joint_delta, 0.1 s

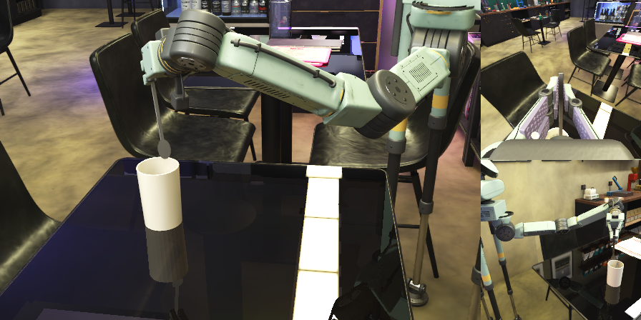R joints -14 84 47 53 -121 -94 64, 814 -271 292, -29 -87 -40, -94 34 -5, 7. Torso joints 585. Camera 1385 518 556, -64 -64 -42, -70 72 -3

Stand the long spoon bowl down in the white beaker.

R499498500502501501500493
